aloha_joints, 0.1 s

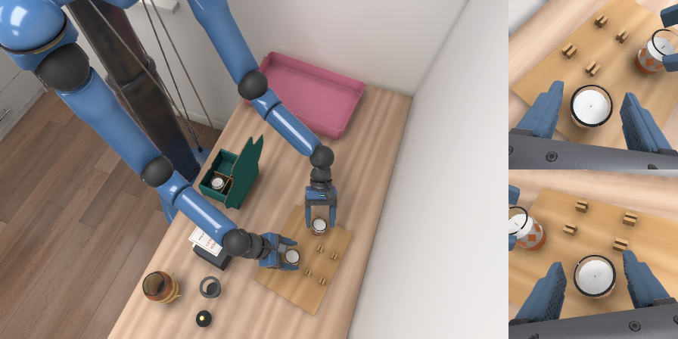R joints 2 22 68 33 -56 129, 690 -141 78, 56 43 -70, 61 -79 0, 66. L joints -10 32 52 36 -53 123, 701 1 77, 43 -56 -71, -79 -61 0, 66. Torso joints 736. Base. Camera 788 -358 1123, -32 33 -89, 78 62 -6
[-0.171, 0.551, 0.900, 0.636, -0.925, 2.149, 0.70, 0.044, 0.377, 1.182, 0.577, -0.984, 2.259, 0.70, 0.736, 0.000, 0.000, 0.000]

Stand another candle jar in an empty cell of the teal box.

[-0.171, 0.552, 0.897, 0.637, -0.924, 2.148, 0.28, 0.044, 0.378, 1.180, 0.577, -0.983, 2.258, 0.27, 0.736, 0.000, 0.000, 0.000]
